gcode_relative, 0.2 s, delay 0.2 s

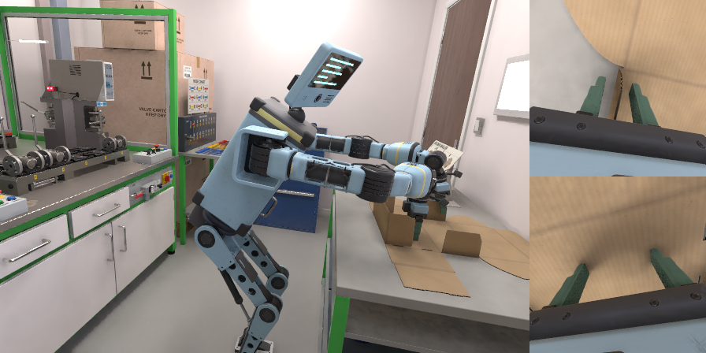R 596 -46 15, 1 0 -100, 1 -100 0, 90. L 748 145 56, 29 -1 -96, 2 -100 1, 36. Base. Camera 252 -1210 485, -18 95 -26, 98 21 6

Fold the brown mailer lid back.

T1 G91 G1 X0.0 Y0.0 Z0.0 A0.0 B0.0 C0.0 S90.0
T2 G91 G1 X0.7 Y-0.1 Z0.4 A0.0 B0.0 C0.0 S27.9
